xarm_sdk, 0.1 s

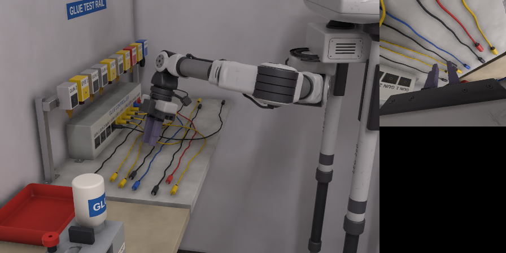R 709 98 79, 27 24 -93, -67 75 0, 21. Base. Camera 588 1285 573, 1 -93 -36, -100 0 -1
arm.set_servo_cartesian([709.3, 98.1, 78.7, -180.0, 20.8, -138.3])
arm.set_gripper_position(164)
base.move(0.0, 0.0, 0.0)

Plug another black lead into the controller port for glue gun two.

arm.set_servo_cartesian([695.3, 161.6, 70.8, -179.9, 20.9, -124.4])
